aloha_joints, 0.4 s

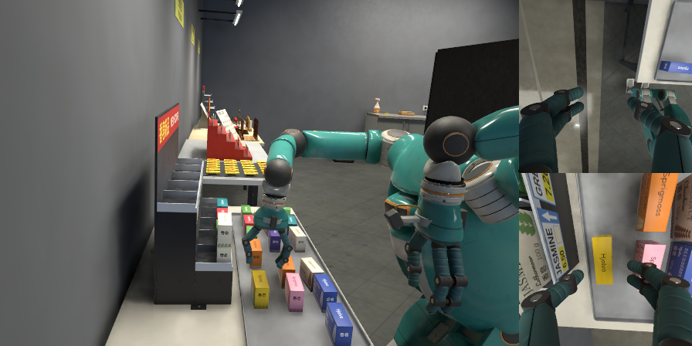R joints 107 39 -79 95 84 -82 -101, 497 -8 838, 8 0 -100, -100 -2 -8, 62, tips 0 -40 146, 12 38 146, -12 39 147. L joints 72 136 -51 128 -59 76 -72, 302 437 992, 0 0 -100, 1 -100 0, 62, tips 0 40 145, 12 -39 146, -12 -39 146. Torso joints 411. Base. Camera 638 997 1293, -11 -97 -21, -99 10 6
[1.256, 2.374, -0.889, 2.231, -1.025, 1.323, -1.252, 0.49, 0.000, 0.040, 0.145, 0.012, -0.039, 0.146, -0.012, -0.039, 0.146, 1.861, 0.675, -1.385, 1.663, 1.464, -1.439, -1.758, 0.49, 0.000, -0.040, 0.146, 0.012, 0.038, 0.146, -0.012, 0.039, 0.147, 0.411, 0.000, 0.000, 0.000]

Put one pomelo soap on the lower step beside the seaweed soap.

[1.256, 2.374, -0.888, 2.230, -1.025, 1.323, -1.252, 0.49, 0.000, 0.040, 0.146, 0.012, -0.038, 0.146, -0.012, -0.038, 0.146, 1.848, 0.659, -1.391, 1.629, 1.449, -1.425, -1.778, 0.50, 0.000, -0.040, 0.146, 0.012, 0.039, 0.146, -0.012, 0.040, 0.147, 0.411, 0.000, 0.000, 0.000]
